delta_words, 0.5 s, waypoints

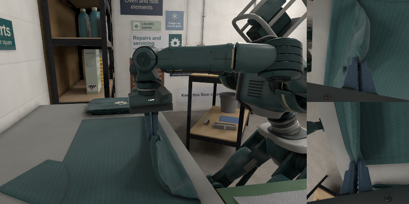R -21 295 1047, 28 96 6, -94 28 -17, 4. L -3 230 537, 6 100 2, -99 6 -15, 4. Base. Camera 1153, 0 24 97, 100 0 0

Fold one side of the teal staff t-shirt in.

R left 15 down 19 near 3 tipaway 1 tipright 3 close 4 L left 38 down 56 near 7 tipaway 0 open 2 B500500500
